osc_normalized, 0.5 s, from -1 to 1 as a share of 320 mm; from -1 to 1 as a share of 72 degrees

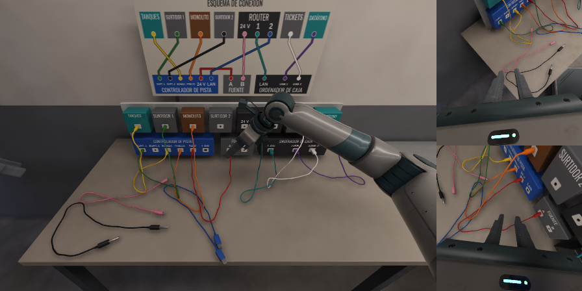R 681 -46 165, 30 47 -83, 85 -53 0, 30. L 504 554 245, 47 -33 -82, -57 -82 0, 29. Base. Head 0 36. Camera 140 1 590, 81 0 -59, 0 -100 0

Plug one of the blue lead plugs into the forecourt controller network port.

[-0.220, 0.030, -0.021, 0.007, -0.003, 0.557, 0.54, 0.000, 0.000, 0.000, 0.000, 0.000, 0.000, 0.55, 0.000, 0.000, 0.000, 0.000, 0.000]
